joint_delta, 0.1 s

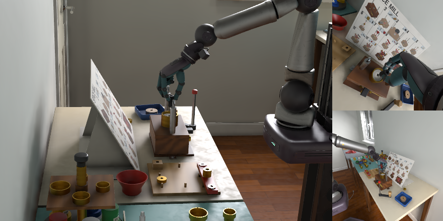R joints -49 5 -51 110 12 31 -12, 514 22 182, -1 0 -100, 100 5 -1, 11, tips 15 31 124, 25 57 126, 6 58 125, -10 43 56, -22 42 51. Torso joints 559. Base. Camera 776 1777 801, -13 -93 -35, -99 12 4

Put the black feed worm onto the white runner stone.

R506505504511513482488489t501509498i499495498m500496499r500500500l500500500 B500500500
